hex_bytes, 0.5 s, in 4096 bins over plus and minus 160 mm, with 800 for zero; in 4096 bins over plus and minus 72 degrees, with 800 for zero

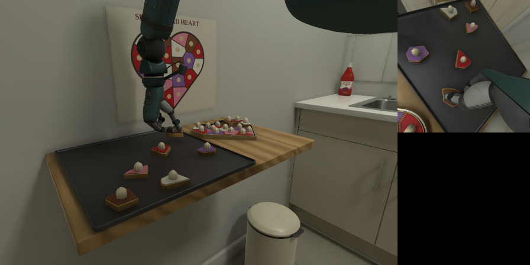R -94 195 667, 38 80 46, -51 60 -61, 0, tips 47 33 122, 20 43 118, 5 40 64. Base. Camera 234, 0 30 96, 100 1 0

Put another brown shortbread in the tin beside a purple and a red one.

8156597AF7FF92697AFFF800800800800800800800800800800800800
